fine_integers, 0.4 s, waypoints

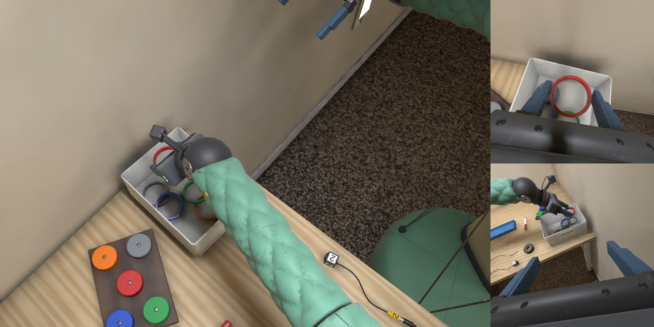R 547 -443 334, 76 31 -57, 37 -93 -1, 110. L 881 -298 140, 36 -56 -75, -84 -55 0, 65. Camera 836 190 986, -12 -45 -88, -97 25 0
54699,-44251,33442,-25904,-4832,-13480,11000,88121,-29837,14026,23345,-12650,8892,6541

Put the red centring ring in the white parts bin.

54757,-44288,33392,-25900,-4841,-13491,11000,88615,-30751,6863,23322,-12674,8981,5589
